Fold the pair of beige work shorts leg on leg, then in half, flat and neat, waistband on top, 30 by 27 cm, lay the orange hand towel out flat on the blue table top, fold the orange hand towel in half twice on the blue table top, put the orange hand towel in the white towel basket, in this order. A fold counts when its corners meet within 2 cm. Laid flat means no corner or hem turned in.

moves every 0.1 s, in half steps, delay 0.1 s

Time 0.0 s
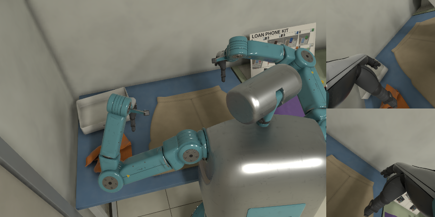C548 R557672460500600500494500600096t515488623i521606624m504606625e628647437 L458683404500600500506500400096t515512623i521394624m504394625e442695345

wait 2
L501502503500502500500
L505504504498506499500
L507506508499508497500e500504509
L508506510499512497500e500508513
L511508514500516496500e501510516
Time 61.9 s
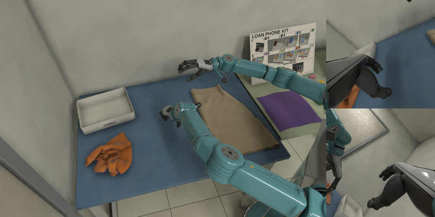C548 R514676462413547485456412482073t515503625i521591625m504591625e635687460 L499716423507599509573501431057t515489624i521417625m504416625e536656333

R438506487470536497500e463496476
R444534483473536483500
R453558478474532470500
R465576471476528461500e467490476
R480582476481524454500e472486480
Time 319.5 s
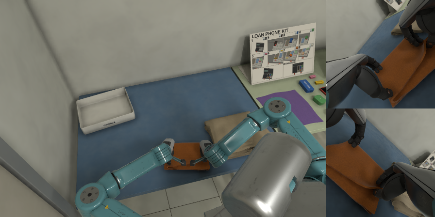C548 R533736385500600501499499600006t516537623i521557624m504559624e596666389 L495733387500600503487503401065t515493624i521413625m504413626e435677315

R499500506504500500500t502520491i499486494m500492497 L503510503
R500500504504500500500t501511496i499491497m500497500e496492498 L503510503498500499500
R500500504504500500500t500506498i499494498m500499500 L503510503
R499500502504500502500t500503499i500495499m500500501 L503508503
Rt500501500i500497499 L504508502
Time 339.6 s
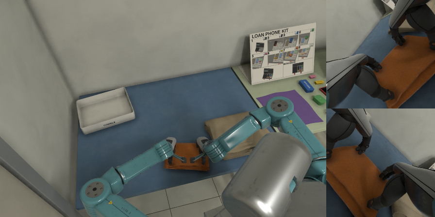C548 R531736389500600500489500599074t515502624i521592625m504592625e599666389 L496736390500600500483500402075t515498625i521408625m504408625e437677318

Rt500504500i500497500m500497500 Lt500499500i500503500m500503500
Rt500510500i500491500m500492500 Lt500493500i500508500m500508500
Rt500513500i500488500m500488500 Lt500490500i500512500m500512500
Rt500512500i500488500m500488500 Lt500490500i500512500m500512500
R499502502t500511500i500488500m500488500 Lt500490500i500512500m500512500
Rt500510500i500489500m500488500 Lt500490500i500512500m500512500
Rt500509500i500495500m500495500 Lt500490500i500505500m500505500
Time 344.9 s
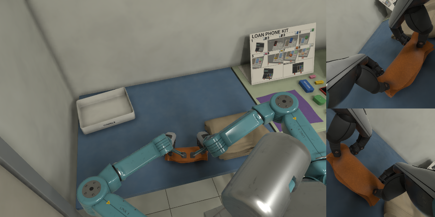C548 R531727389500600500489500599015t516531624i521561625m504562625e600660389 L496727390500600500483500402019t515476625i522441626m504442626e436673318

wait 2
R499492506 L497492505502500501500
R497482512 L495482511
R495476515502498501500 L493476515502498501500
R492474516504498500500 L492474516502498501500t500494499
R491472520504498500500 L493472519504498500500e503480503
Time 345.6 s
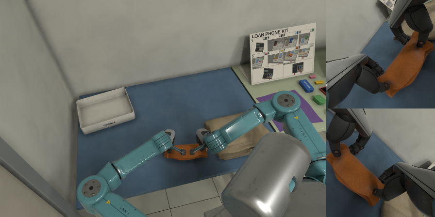C548 R530722392500600502489498599014t516531624i521561625m504562625e600658389 L495722393500600501483501401019t515476625i522441626m504442626e436671319

R489470524 L490470522504496500500
R490468526503498499500 L489470524504496500500
R490470531504496500500 L488470525
R488472532506496501500 L487472527504498500500
R487474534506496501500 L487474529504496500500
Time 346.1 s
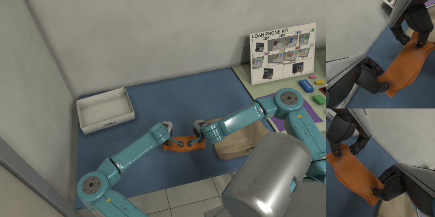C548 R527715400500600505486495599014t516532624i521561625m504562625e601654388 L492715399500600505486505401019t515476625i522441626m504442626e438667320

R486480535504496500500 L486480531506496501500
R487484538506496501500 L485484533506496501500
R486488540506496501500 L486488535506496501500
R483490541508496502500e495492497 L485488537508496502500
R483490541508496502500 L485490537508496502500
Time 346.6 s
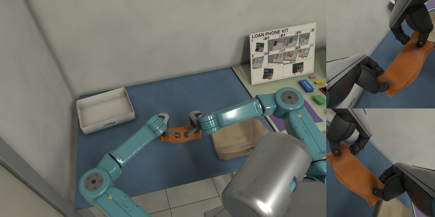C548 R523710410500599510483490598014t516532624i521561625m504562625e600653388 L488710409499599510489510401019t514476625i522441626m504442626e440667323

R483490543508494502500 L482490538509494500500
R484490543508494502500t500514496 L482492538509494500500
R484492543508496502500 L482494538508496502500
R484494545508496502500 L482494538508496502500e511494514
R482494544508496502500 L482494538508496502500
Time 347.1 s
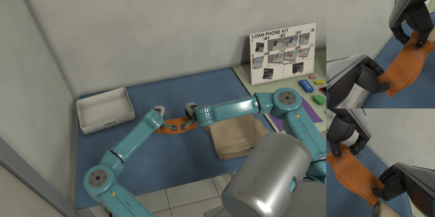C548 R519708421498599517479483596014t517532624i521561625m504562625e598653388 L484708419498599517494517402019t514476625i522441626m504442626e442667326

R484494543508496502500 L485494537506496501500
R483496541506496501500 L485496537506496501500
R484498539506496501500 L486496535506496501500
R485498537506496501500e486500496 L485498533506496501500
R488498536506496501500 L486498531506496501500
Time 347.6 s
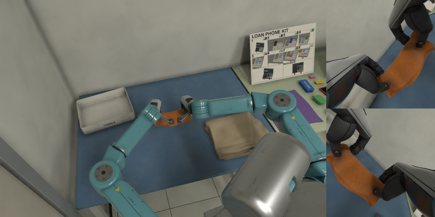C548 R515707431498598522476479595014t517532624i521561625m504562625e595655387 L480707428497598522496521402019t514476625i522441626m504442626e445667329

R488496532506496501500 L487498527506496501500
R489500528506498501500 L488498525
R491500524 L491500520504498500500
R496500514i500490497 L494500513
R498500504502498501500
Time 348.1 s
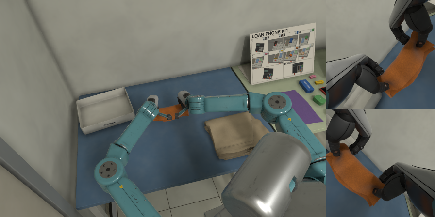C548 R512707439497597525474475593014t517532624i521561625m504562625e591657386 L477707435497597526499526403019t514476625i522441626m504442626e448668332

hold
hold
hold
hold
Le500510500
Le502532501
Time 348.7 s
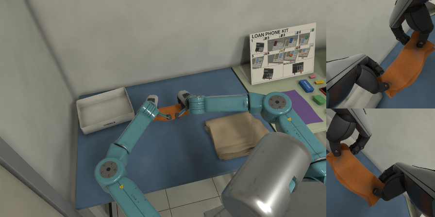C548 R512707439496597526473474593014t517532624i522561625m504562625e592657387 L477707435497597526499526403019t514476625i522441626m504442626e448669332

L502500501e507550503
Le512558503
L500500500e515558505
Le520558505
Le523556506
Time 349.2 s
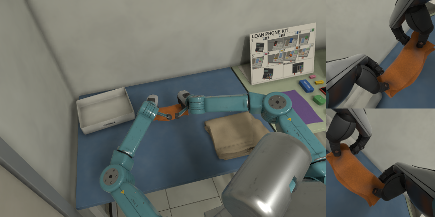C548 R512707439496597526473474593014t517532624i522561625m504562625e592657387 L478707435497597526499526403019t514476625i522441626m504442626e451683333

Le530554507
Le535552510
Le540548509
R500500500 Le543546511
Le548542511
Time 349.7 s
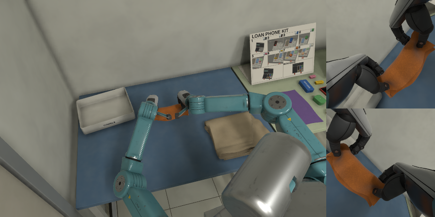C548 R512707439496597526473474593014t517532624i522561625m504562625e591657387 L478707435497597526499526403019t514476625i522441626m504442626e461696335

Le553540513
Le558534513
Le560528514
Le561522515
L500502500e550516512
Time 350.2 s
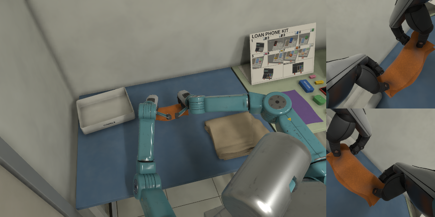C548 R512707439496597526473474593014t517532624i522561625m504562625e591657387 L478707435497597526499526403019t514476625i522441626m504442626e472704338

Le526506505
hold
hold
hold
hold
hold
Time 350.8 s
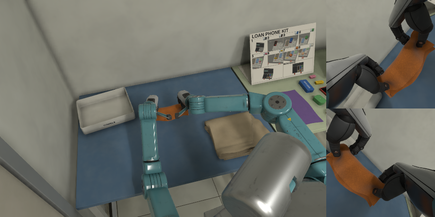C548 R512707439496597526473474593014t517532624i522561625m504562625e591657387 L478707435497597526499526403019t514476625i522441626m504442626e479706339

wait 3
B501500501
B508503504
B518509510
B529516516
B539521521
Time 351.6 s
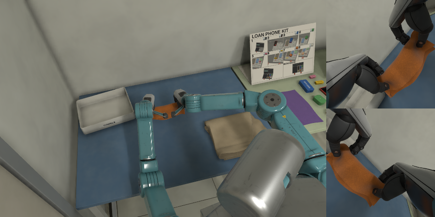C548 R502707443495597526471474592014t517532624i522561625m504562625e583657393 L468707438496597526502526403019t514476625i522441626m504442626e471706342

B547524525
B552527528
B555529530
B556530531
Rt499514496 B554529530
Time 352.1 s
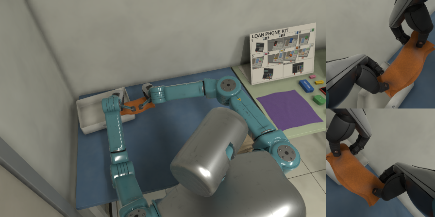C548 R460707457493597525461474588014t518532624i522561625m504562625e546657416 L426707448493597525512526404019t514476625i522441626m504442626e440706353

B549526527
B542522523
B534518519
Rt498513496i499490497 B524513513
B513507507
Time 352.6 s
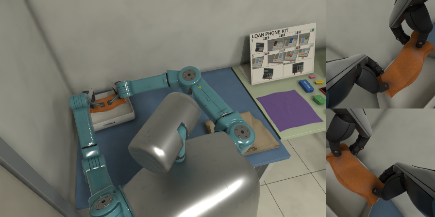C548 R426707464491597524454474585014t519532624i521561625m504562625e516657430 L394707453491597524520526405019t514475625i522441626m504442626e416706359

Rt498512496
Ri499491497
Rm500495498
Rt498511496
Rt498511497
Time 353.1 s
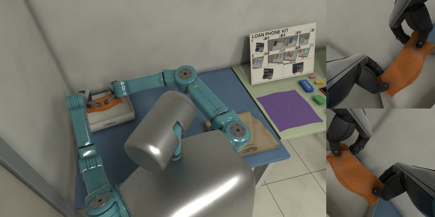C548 R426707464491597524454474585014t518532624i520561625m504561625e515657430 L393707452491597524520526406019t514475625i522441626m504442626e415706359

Ri500491497
Rt498514496i500490497m500494498
hold
Rt498513496m500495498
Rt498512496i500491497
R500500500t498511497i500492497
R498508499t498510497m501496498 L498508499
R499518497i500493498 L499518497e492508490
R497524497 L498524495e487512485
R497524497t498511497i500492498 L498524495e488512483
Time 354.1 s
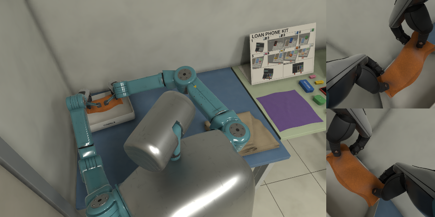C548 R425709464491597524454474585014t518532624i521561625m504561625e514658430 L393709452491597524520526406019t514475625i522441626m504442626e415707358

R497524497 L497524497e489510486
R499522497 L497522497e491508487
R499514497t498510497 L499516497e493506490
Ri500493498
Rt498509498m500496499
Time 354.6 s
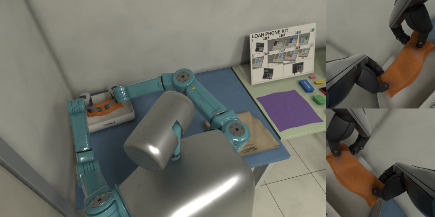C548 R425714463491597525454474585014t518531624i521561626m504561625e513661430 L392714451491597524520526406018t514475625i522441626m504442626e412709355

hold
Ri499494498
Rt497508498
Rt497506499i500495499m500497499
Rt497505499i500496499
Rt497505499
hold
R499502502498500499500t498504499i500497499 L499500502498498499500
R497504507495500497500m500498499 L497502505495500497500e493486506
R495506511491500496500 L495506511491500496500e489474510
R493508515489498495500 L492508514488500497500e489466515
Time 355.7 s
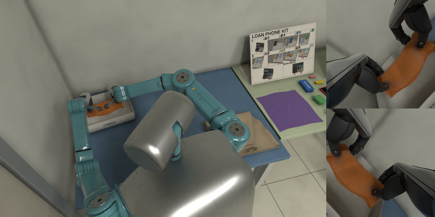C548 R424715465493598521454478586017t518529625i521561626m504561626e512661430 L392715452492597521521522405018t514475625i522441626m504442626e411706356

R491510516486498496500 L492510516486500496500e493464519
R492512516486500496500t498504499 L492512516487500494500e500460524
R492514516487500494500 L492514518485500493500e506460525
R492516516487500494500 L492516516487500494500e508458526
R492520516486500496500i500498500 L493520515488500497500e509462524
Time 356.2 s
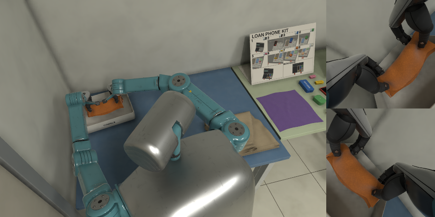C548 R422719468497600509452491587017t517528625i521560626m504561626e507665427 L390719456497600509521509403018t514475625i522441626m504442626e411696362

R492518516488500497500 L495518515488500497500e511460523
R497520512491500496500 L496518514490500498500e510462522
R497518512493500497500 L497516512493500497500e511466518
R497512507 L497512507495500497500e510472511
R499506502498500499500 L499506502e504486506
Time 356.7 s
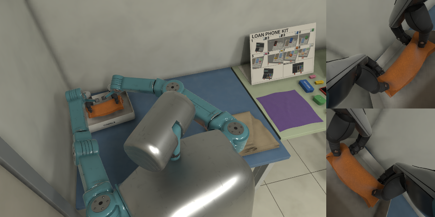C548 R421723471500600501452500588017t517528625i521561626m504561626e502669422 L389723459500600501521501402018t514475625i522441626m504442626e413688367

hold
R500500500
hold
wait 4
R500504500 L500504500
R501508498 L501506498
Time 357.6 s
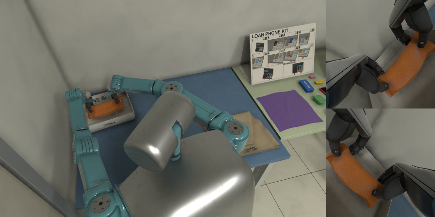C548 R421724471500600500452500588017t517528625i521561626m504561626e501670421 L389724459500600500521500402018t514475625i522441626m504442626e414686367

R502510496 L502508496
R503508493e509510509 L503508495
R505508489e513512510 L504508491
R505506489e515508511 L506508487
R506504487e515506511 L506504487
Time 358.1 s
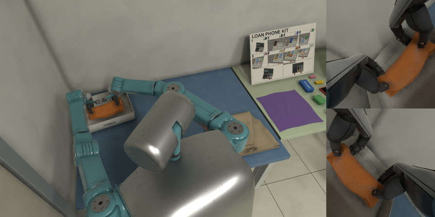C548 R422726470500600500452500588017t517528625i521561626m504561626e502671423 L389726458500600500521500402018t514475625i522441626m504442626e413690366

R506506487 L505506485
R506504487 L504502486
R504502486 L504504486
R502500490 L504502491
R503500493 L503502493
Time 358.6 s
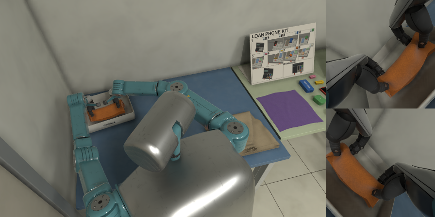C548 R423727466500600500452500588017t517528625i521560626m504561626e506672426 L391727454500600500521500402018t514475625i522442626m504442626e412696362

hold
hold
R500500500
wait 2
R498500504 L499500502
R497502507 L497500505
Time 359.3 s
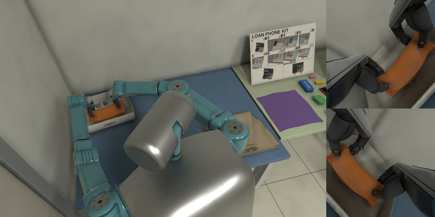C548 R424727465500600500452500588017t517528625i521560626m504561626e507672426 L391727453500600500521500402018t514475625i522442626m504442626e412697362

R496502509 L495502511
R495504511 L496502514
R496504514 L496502514
R495504515 L496504514
R496504514 L493504515
